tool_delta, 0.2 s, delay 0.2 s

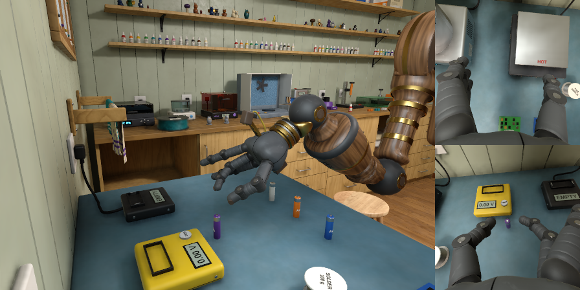R 18 209 462, -73 59 -35, -43 0 90, 41, tips 0 -31 145, 23 103 129, 0 28 146, -23 103 129. L 226 159 69, -49 84 -23, -43 0 90, 126, tips 0 76 145, 23 -74 147, 0 -74 147, -23 -74 147. Camera 1156, 0 25 97, 100 0 0

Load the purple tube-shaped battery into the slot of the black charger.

R481499522500500500479t500512498i500497502m500484497r500497502 L500500500
